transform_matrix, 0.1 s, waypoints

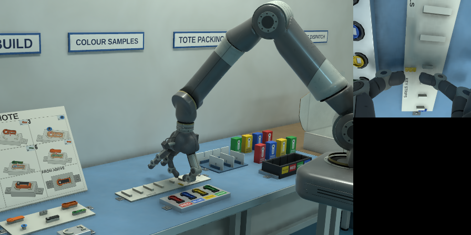R 598 101 30, 6 0 -100, 99 -15 6, 24, tips 0 -25 157, 30 125 157, 0 23 160, -30 124 157. Camera -378 1419 605, 59 -78 -21, -79 -61 3
matrix: 0.155 0.986 0.059 0.598 0.988 -0.155 -0.004 0.101 0.006 0.059 -0.998 0.030; gripper: 0.024; thumb: 0.000 -0.025 0.157; index: 0.030 0.125 0.157; middle: 0.000 0.023 0.160; ring: -0.030 0.124 0.157

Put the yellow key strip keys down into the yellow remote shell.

matrix: 0.153 0.986 0.063 0.598 0.988 -0.153 -0.009 0.100 0.000 0.063 -0.998 0.019; gripper: 0.025; thumb: 0.000 -0.025 0.158; index: 0.030 0.124 0.158; middle: 0.000 0.024 0.161
